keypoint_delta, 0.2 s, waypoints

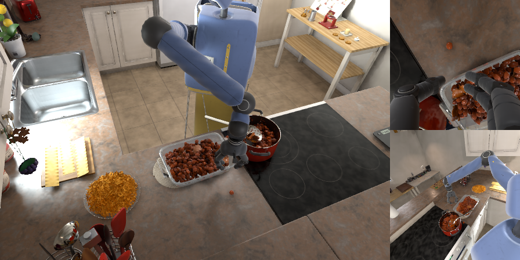R 199 981 753, 1 100 8, -100 0 10, 42, tips 0 -33 177, 15 32 178, -15 32 178. Base. Camera 1093, 3 71 70, 100 -4 0

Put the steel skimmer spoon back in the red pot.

R513514458501501495491500482t500499500i500500500m500500500 B500500500
